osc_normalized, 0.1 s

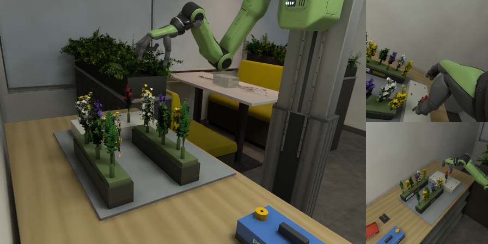R 528 -292 321, 22 -10 -97, 90 -37 24, 79, tips 15 -1 124, 23 94 126, 7 94 125, -10 40 66. Base. Camera 1087 530 439, -62 -71 -33, -76 64 6

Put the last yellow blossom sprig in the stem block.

[-0.043, -0.022, 0.013, -0.006, -0.023, -0.013, -0.66, 0.000, 0.000, 0.000, 0.000, 0.000, 0.000, 0.000, 0.000, 0.000, 0.000, 0.000, 0.000, 0.000, 0.000, 0.000]
